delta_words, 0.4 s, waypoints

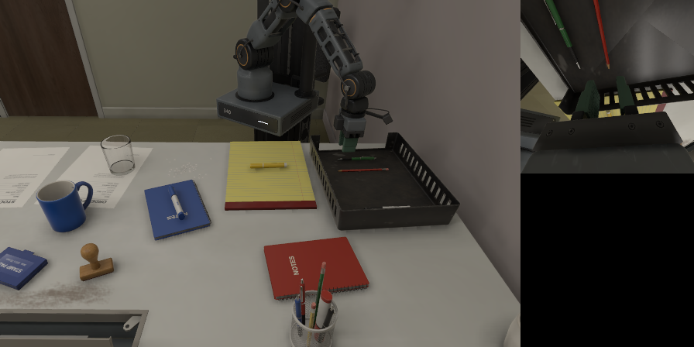R 268 525 909, -1 100 0, 6 0 -100, 30. Camera 629, 0 57 82, 100 0 0

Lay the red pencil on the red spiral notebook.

R right 55 down 52 tipaway 0
